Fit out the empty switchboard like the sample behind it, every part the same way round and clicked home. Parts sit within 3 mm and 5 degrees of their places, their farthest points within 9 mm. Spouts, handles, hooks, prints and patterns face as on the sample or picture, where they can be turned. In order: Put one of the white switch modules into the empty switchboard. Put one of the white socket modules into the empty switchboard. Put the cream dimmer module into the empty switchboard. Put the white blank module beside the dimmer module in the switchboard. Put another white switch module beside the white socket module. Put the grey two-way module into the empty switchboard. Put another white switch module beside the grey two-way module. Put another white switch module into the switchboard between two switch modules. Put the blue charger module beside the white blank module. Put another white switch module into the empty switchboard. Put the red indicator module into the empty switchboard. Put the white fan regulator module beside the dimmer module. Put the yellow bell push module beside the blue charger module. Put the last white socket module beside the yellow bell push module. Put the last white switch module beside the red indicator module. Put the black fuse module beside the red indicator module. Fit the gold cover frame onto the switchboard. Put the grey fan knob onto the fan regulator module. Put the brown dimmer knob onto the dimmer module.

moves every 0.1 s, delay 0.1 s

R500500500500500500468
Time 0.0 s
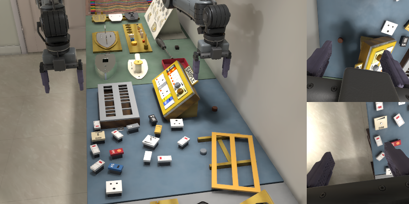C533 R433641490500600500599500517094e406591576 L552646521500600500401500483094e524599607

L501502503500499500500
L503504509499498500500
L505509519499497499500
L507514529499495499500
L510516540498493499500
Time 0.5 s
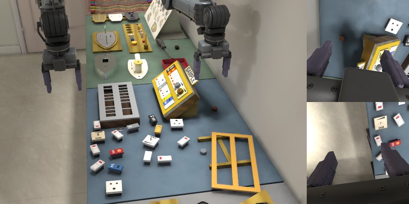C533 R433641490500600500599500517075e406591576 L554649527501600499402501480094e524602612

L513516550498492498500
L516513559498491496500
L518509564498490495500
L519504568499490494500
L519498570499491493500
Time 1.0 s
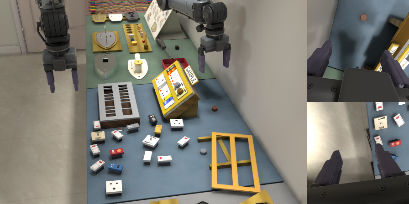C533 R433641490500600500599500517062e406591576 L563655558508600495407506463094e520611639

L518491568499492492500
L516486563500493492500
L514483554500494492500
L516480550501494492500
L520480547502493492500
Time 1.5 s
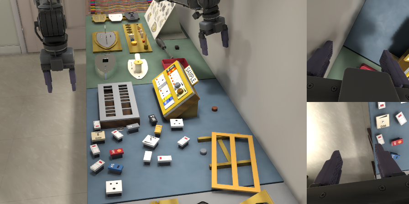C533 R431640489500600500599500516062e406591576 L567650589521598493413516453091e514610670

L523483538502493493500
L525486531
hold
L509499506501500499500 B500500500
L509499506
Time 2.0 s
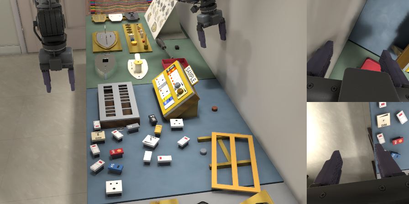C533 R431640488500600499599501516062e406591576 L566646596521597490411514456091e505608676

L511500505502496496497
hold
hold
L510500505
L509500504
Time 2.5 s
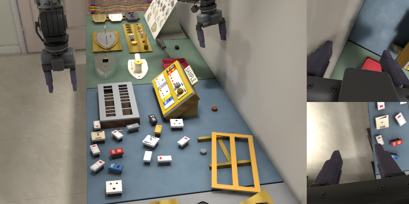C533 R432641490500600500599500516062e406591576 L566646596521597489411515458091e503608675

L506500503502497498500
L506500502
L505500502
L504500501
L503500501
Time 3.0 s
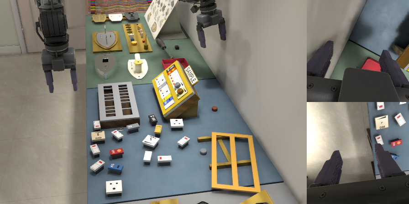C533 R432641490500600500599500516062e406591576 L566646596522597490411516456089e506608677

L502500500
hold
L501500499501499500504
L493499497501501500500
L483497495501504501500
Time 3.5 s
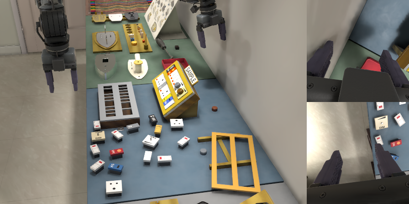C533 R433641490500600500599500516062e406591576 L566646596522597491412516456090e507607677

L473495493502507503500
L466494491503509504500
L470494491502508503500
L477495494502506502500
L486497497501503502500
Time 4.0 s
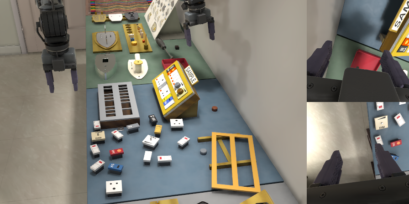C533 R433641490500600500599500516062e406591576 L551643592517598492406514469094e509607679

hold
L499500499
hold
hold
R500499499500499500500
R500497497498497501500
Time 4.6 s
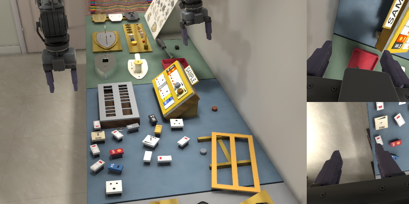C533 R433641490500600500599500516062e406591576 L549643592515599492405512470094e509607679

R501495493495493503500
R502493489493488504500
R504489484491484506500
R506487482489480508500
R508486481488475509500
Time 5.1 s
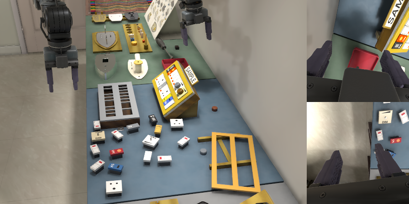C533 R434637485494599489594509533062e404591575 L549643592515599492405512470094e509607679

R511485482488471511500
R515484482487467513500
R520487485487463515500
R523491491488461517500e484497495
R525494495488459519500e482497495
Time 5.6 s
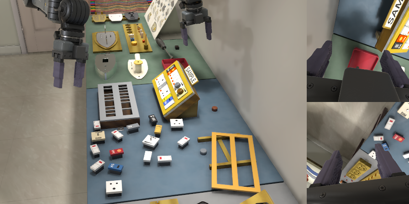C533 R441629475487591460555540573062e397588571 L549643592515599492405512470094e509607679

R522498497489457521500e477494492
R512501497489459520500e468489489
R497503495490463517500e458483488
R481507497493468514500e453478488
R469512501497473511500e451475491
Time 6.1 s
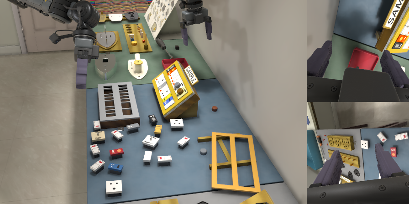C533 R449629473498575434472563573062e381583566 L549643592515599492405512470094e509607679

R459516507502478510500e451473494
R449520515506482509500e452471497
R441524522510485508500e453470502
R434525528513488508500e455470506
R431524535515491507500e458471509
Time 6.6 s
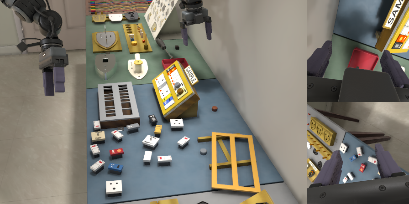C533 R425639479510580440433550555062e354568563 L549643592515599492405512470094e509607679

R429522541517494506500e461472512
R429519545518497505500e466474514
R433515548518500505500e470477516
R439511549518502504500e474479516
R446508547517503502500e478482515
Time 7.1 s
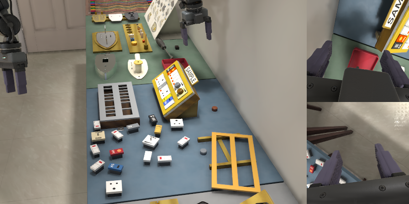C533 R386650503505595469423523559062e333553571 L549643592515599492405512470094e509607679

R454505544515504502500e481485515
R462502539513504502500e485487513
R471500532510504501500e488490511
R479500525508503500500e491493509
R487500517505502500500e495495505
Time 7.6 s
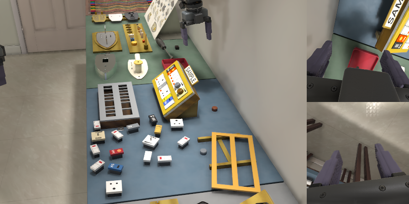C533 R362653526500600495426504567062e323545579 L549643592515599492405512470094e509607679

R494500508503501500500e498498502
hold
hold
hold
hold
B500499502
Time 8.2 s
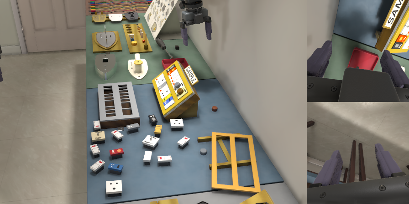C533 R358653531500600500427500569062e321544581 L549643592515599492405512470094e509607679

B500497508
B501494515
B501491521
B502489527
R499500500 B502486533
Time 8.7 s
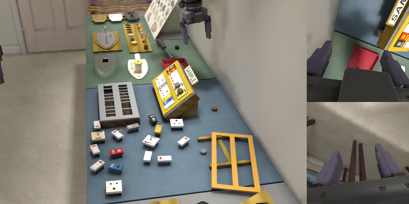C533 R361653527500600500425500566062e322544575 L549643595516599493407512467094e505607680

B502484539
B503482545
B503479550
B504477555
B504476559
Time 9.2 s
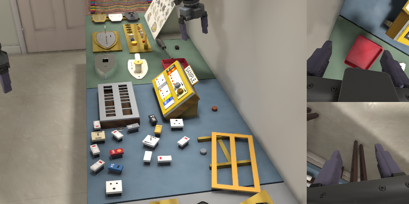C533 R373653511500600500415500553062e327544552 L547643609516599496413512452094e490607686

B504474564
B505472568
B505471571
B505470574
B506468576
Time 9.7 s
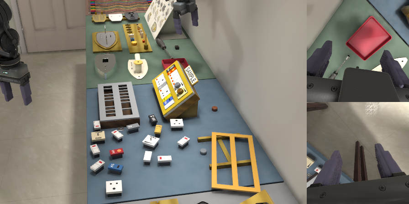C533 R396653490500600500404500530062e341544519 L540643629517599500428512432094e466607689

B506467579
B506467581
B506467582
B506467582
B506467582
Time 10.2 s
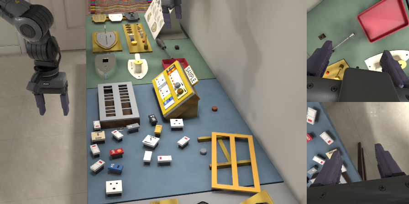C533 R431653475500600501400500499062e370544485 L525643651516599505453512413094e436607685

B507466581
B506467580
B506468579
B506469577
B506469575
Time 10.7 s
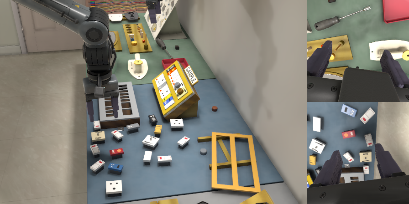C533 R469653470500600501405500468062e408544460 L504643666514599510482512402094e408607671

B505470572
B505472569
B504474565
B504475560
B504477555
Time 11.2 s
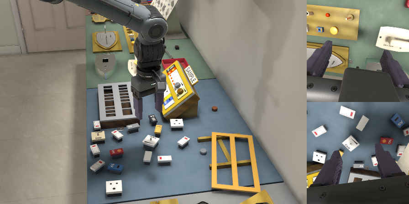C533 R500653475500600500417500445062e446544450 L484643674511599513507512401094e388607653

B503479551
B503481546
B502484540
B502486534
B502488529
